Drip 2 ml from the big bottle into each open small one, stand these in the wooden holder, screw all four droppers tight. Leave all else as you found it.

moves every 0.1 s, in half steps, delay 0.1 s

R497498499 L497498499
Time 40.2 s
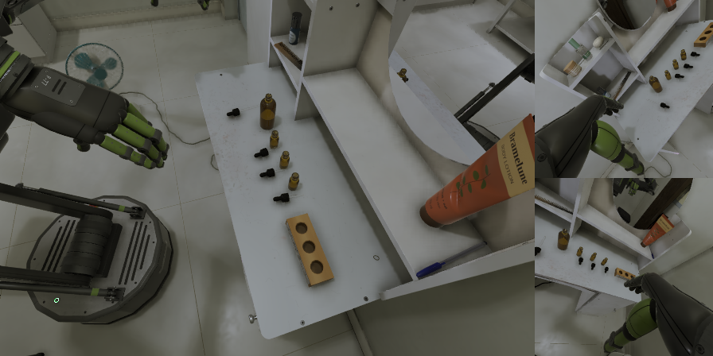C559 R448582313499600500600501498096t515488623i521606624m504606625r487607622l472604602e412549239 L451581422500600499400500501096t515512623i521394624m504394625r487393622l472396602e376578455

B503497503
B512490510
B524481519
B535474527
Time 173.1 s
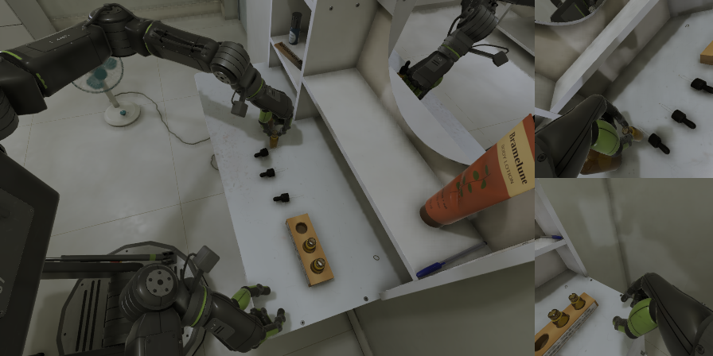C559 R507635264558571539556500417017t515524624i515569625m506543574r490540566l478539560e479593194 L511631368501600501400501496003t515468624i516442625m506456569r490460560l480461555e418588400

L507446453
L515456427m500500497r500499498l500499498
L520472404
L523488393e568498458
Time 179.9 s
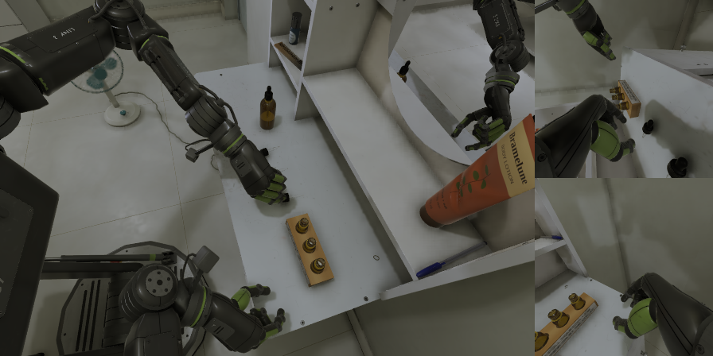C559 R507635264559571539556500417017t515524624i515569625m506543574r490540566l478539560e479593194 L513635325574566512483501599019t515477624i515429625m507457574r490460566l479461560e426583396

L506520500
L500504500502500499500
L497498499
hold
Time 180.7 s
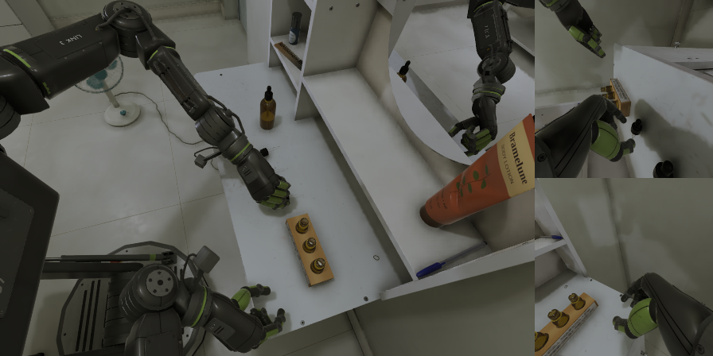C559 R507635264558571540556500417017t515524624i515569625m506543574r490540566l478539560e479593194 L515639326574566513483500599019t515477624i515429625m507457574r490460566l479461560e427584396

L499496498
hold
hold
hold
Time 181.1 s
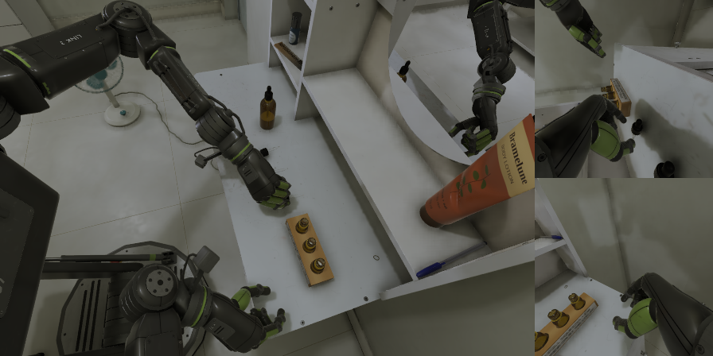C559 R507635264558571540556500417017t515524624i515569625m506543574r490540566l478539560e479593194 L515638325574566513483500599019t515477624i515429625m507457574r490460566l479461560e428584396

L499504498
L499510498
L500516500
L503520501
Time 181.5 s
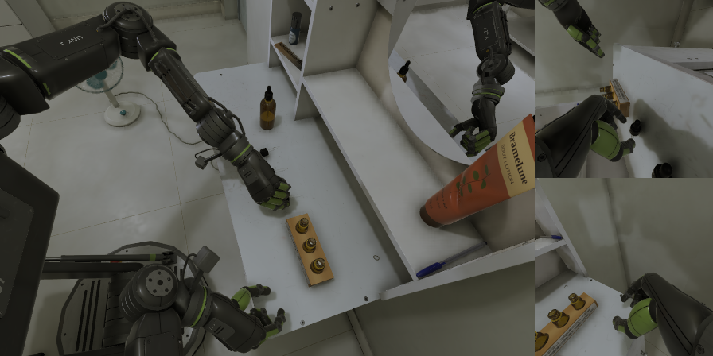C559 R507635264558571540556500417017t515524624i515569625m506543574r490540566l478539560e479593194 L515640325574566513483500599019t515477624i515429625m507457574r490460566l479461560e428585395

L502518499
L499512498t500496500i499504500
L499506498
Lt500496500i500504500
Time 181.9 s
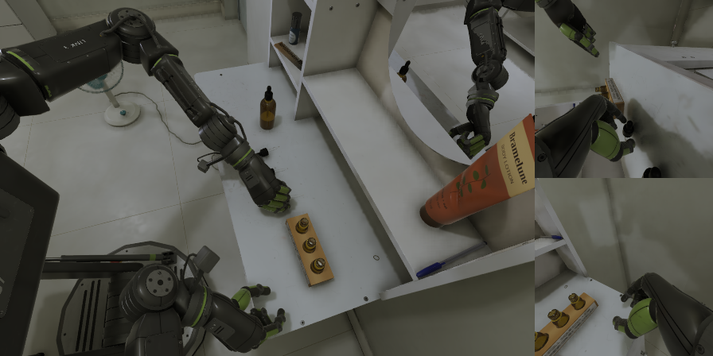C559 R507635264558571539556500417017t515524624i515569625m506543574r490540566l478539560e479593194 L516644325574566513483500599018t515476624i515430625m507457574r490460566l479461560e428588395

Lt500497500i500505500
Lt500497500
Lt500497500i501505500
Lt500497500i501505500
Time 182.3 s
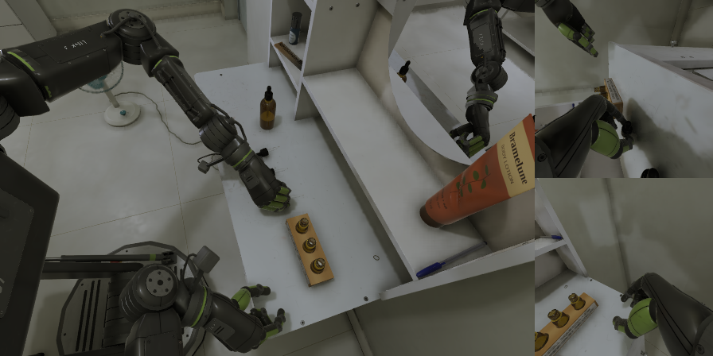C559 R507635264558571540556500417017t515524624i515569625m506543574r490540566l478539560e479593194 L516644325574566513483500599010t515472624i515436625m507457574r490460566l479461560e428588395

Lt500498500i500503499
Lt501492498i501508497m500500498r500500498l500499498
Lt501487496i502512496m500500497r500500497l501500497
Lt501486496i502512496m500500497r500500497l501500497
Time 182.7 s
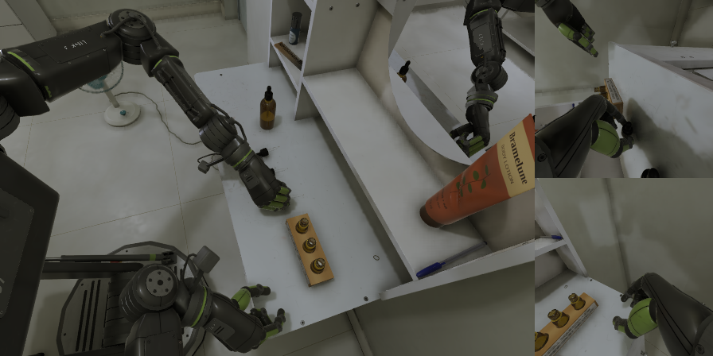C559 R507635264558571539556500417017t515524624i515569625m506543574r490540566l478539560e479593194 L516644325574566513483500599009t515471624i515438625m507456573r490460566l479461559e428588395

Lt501486496i502513496m500500497r500500497l501500497
L497494499m500500497r500500497
L496480499m500500497r500500497l500500498
L492464496m500500497r500500497l500500498
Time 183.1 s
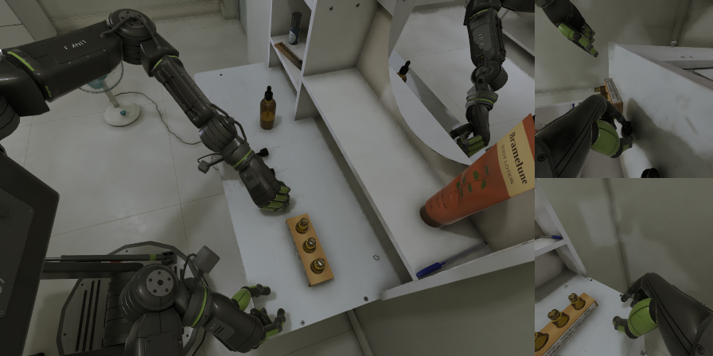C559 R507635264558571539556500417017t515524624i515569625m506543574r490540566l478539560e479593194 L516644325574566513483500599007t515470624i516438625m507456569r490460561l479461555e428587395

L491446492496496506500
L492434488489490512500m500500497r500499497l500499498
L498434482478482522500
Re500500500 L505438477470476531500m500500497e520456489
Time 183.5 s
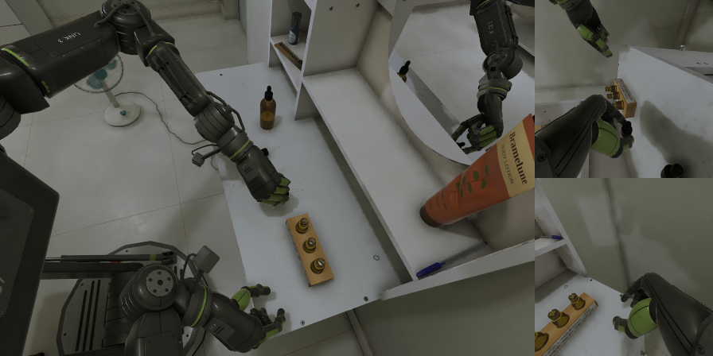C559 R507635264559571539556500417017t515524624i515569625m506543574r490540566l478539560e479593194 L514632324569572512477505597007t515470624i516438625m507456565r490459558l479460552e428580395

L508438474466474537500m500499498r499499499l500499499
L510440473464472538500
L511448471466472537500
L514456468466472537500t502486496r500498499l500499499
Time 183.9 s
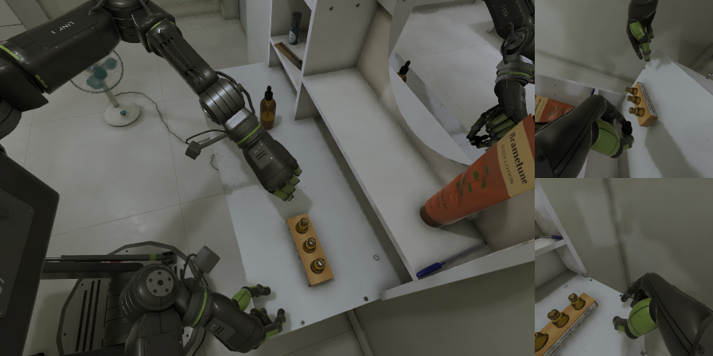C559 R507635263559571539556500417017t515524624i515569625m506543574r490540566l478539560e479593194 L515621319548588504458519589008t515470624i516438625m507455563r490459557l478459551e432573393

L521470461466472537500
L527484455466472537500
L528492452465472535500
L528492452465472535500
